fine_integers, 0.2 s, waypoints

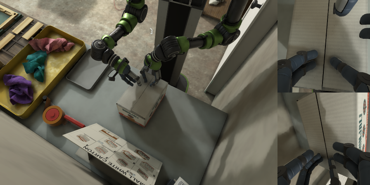R 412 -76 211, 8 62 -78, -23 -75 -62, 35, tips 0 -27 146, 12 25 147, -12 25 147. L 359 -20 170, 44 4 -90, -19 -97 -13, 23, tips 0 20 146, 12 -19 147, -12 -21 147. Base. Camera 838 112 1062, -40 -16 -90, -36 93 -1
41188,-7630,21147,-24468,3169,9,3514,0,-2723,14595,1151,2501,14683,-1152,2501,14700,35856,-2027,16978,-29570,3260,-6846,2330,0,2012,14577,1152,-1939,14660,-1151,-2118,14704,0,0,0

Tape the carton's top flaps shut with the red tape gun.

45047,-12387,19676,-25008,5850,1047,4991,0,-3452,14580,1152,3272,14672,-1151,3277,14688,35994,-1983,16190,-29514,3260,-6736,3981,0,3484,14917,1151,-1891,14646,-1152,-2418,14804,-14,-1,-1
